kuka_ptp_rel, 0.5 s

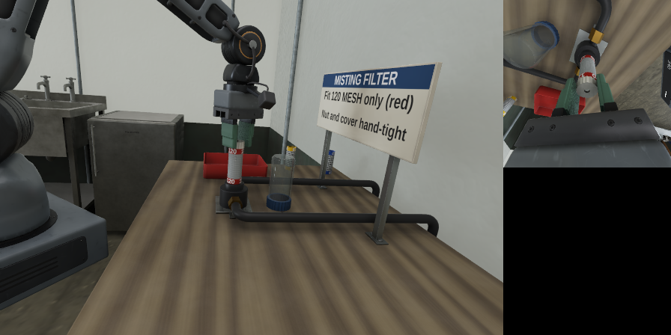R joints 34 13 107 0 60 74, 406 -229 153, 0 0 -100, -95 30 0, 31. Torso joints 467. Base. Camera -89 -548 264, 84 47 -28, 51 -86 8

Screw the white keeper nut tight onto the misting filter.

PTP_REL {A1 0.11, A2 0.18, A3 -0.20, A4 0.20, A5 0.28, A6 47.80}
GRIP(20.9)
